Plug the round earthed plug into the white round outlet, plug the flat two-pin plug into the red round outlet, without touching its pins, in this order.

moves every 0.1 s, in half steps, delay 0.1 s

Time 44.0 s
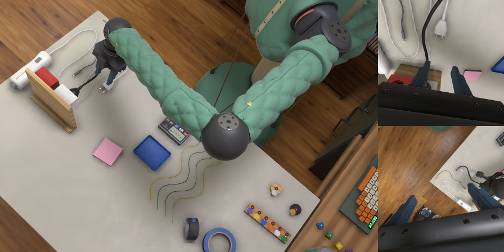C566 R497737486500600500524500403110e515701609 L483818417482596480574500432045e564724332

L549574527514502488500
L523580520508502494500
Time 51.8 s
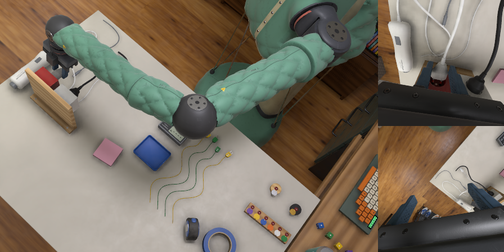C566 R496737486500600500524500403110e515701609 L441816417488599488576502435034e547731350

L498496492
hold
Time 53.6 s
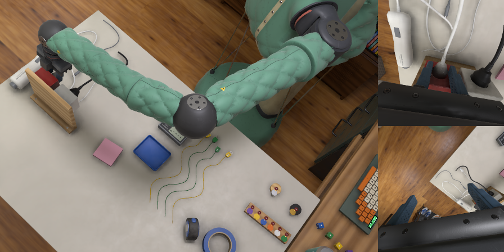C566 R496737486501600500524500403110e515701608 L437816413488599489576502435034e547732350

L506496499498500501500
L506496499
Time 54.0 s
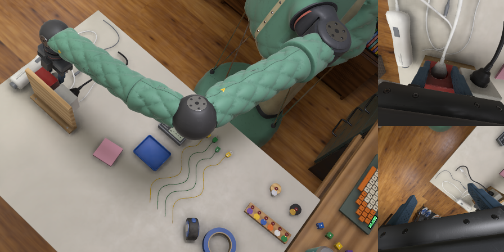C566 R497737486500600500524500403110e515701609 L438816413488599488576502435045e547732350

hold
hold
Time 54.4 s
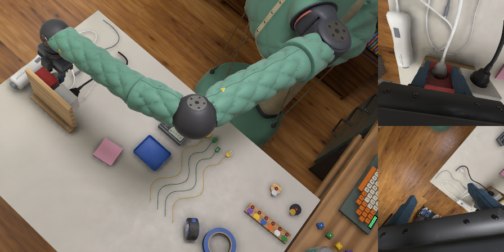C566 R496737486501600500524500403110e515701609 L438815414488599488576501435045e547731350

L529436530e498474510
L538422539e501462511
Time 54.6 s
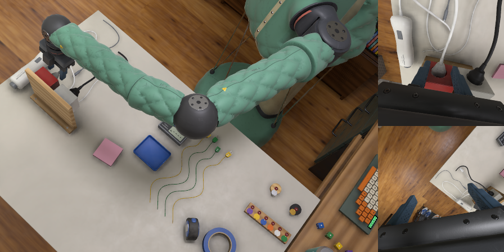C566 R496737486501600500524500403110e515701609 L441809417488599488576502435045e548727349

L541414546e503462510
L540422545e501468511
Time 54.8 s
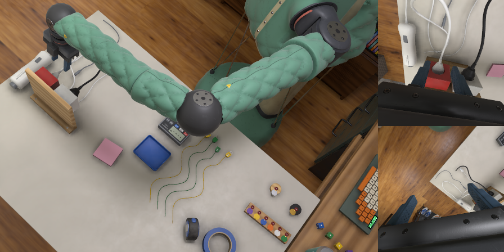C566 R497737486500600500524500403110e515701609 L445800422487598488576502435045e549722350

L532440533
L522458522
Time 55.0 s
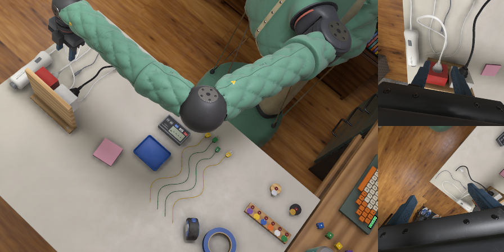C566 R497737486500600500524500403110e515701609 L449793426487598488576502435045e550718350

L513478512
hold
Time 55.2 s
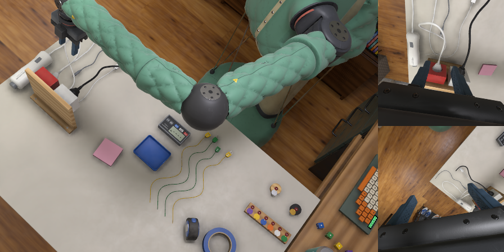C566 R496737486501600500524500403110e515701609 L450791428488598488576501435045e550717350

hold
hold
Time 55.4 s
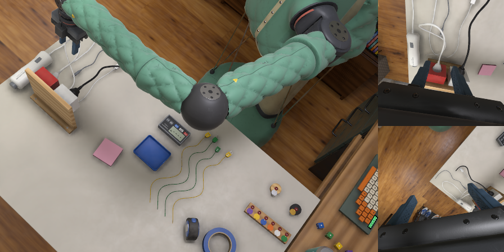C566 R496737486500600500524500403110e515701609 L450791428488599488576501435045e550717350

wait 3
L503496501
hold
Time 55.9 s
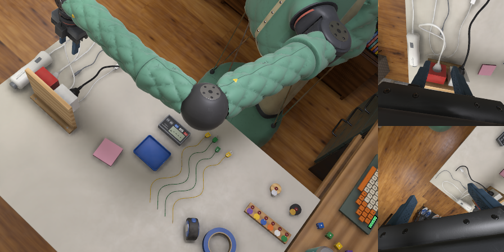C566 R496737486500600500524500403110e515701609 L450791428488599488576501435045e550717350

hold
hold
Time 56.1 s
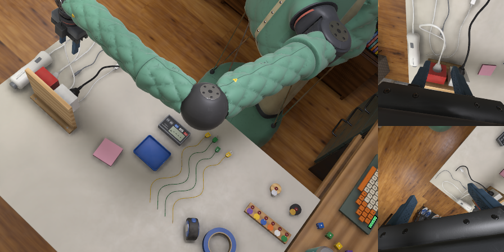C566 R496737486500600500524500403110e515701609 L450791428488599488576501435045e550717350

hold
hold
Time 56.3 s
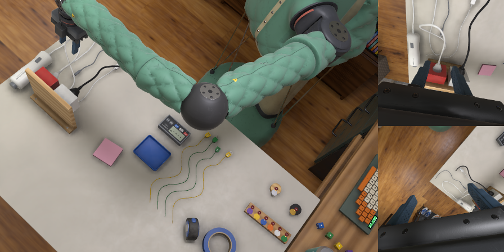C566 R496737486500600500524500403110e515701609 L450791428488599488576501435045e550717350

hold
hold
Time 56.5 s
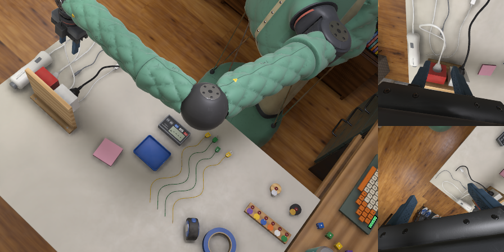C566 R496737486500600500524500403110e515701609 L450791428488599488576501435045e550717350

hold
hold
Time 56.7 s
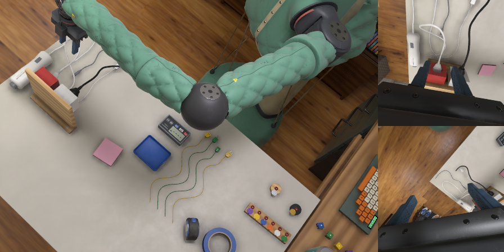C566 R496737486500600500524500403110e515701609 L450791428488599488576501435045e550717350

done
